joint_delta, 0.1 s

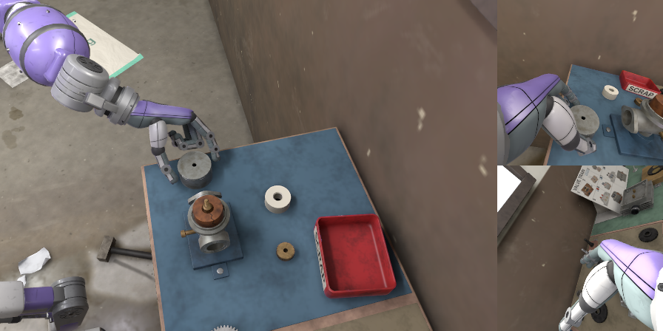R joints 88 107 -28 141 -117 66 -18, 467 -353 270, 88 37 -29, 26 -90 -36, 96, tips 15 -12 123, 21 106 124, 4 106 125, -13 107 122. L joints 93 70 -74 137 30 -47 116, 491 110 29, 20 -70 -68, -96 -28 0, 46, tips 15 -5 124, 15 -87 125, 6 -44 65, -10 -42 58. Torso joints 323. Camera 470 -281 611, 16 52 -84, 96 -28 1

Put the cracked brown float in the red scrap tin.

L500500500500500500500506t500505500i500495500m500500506r500501506
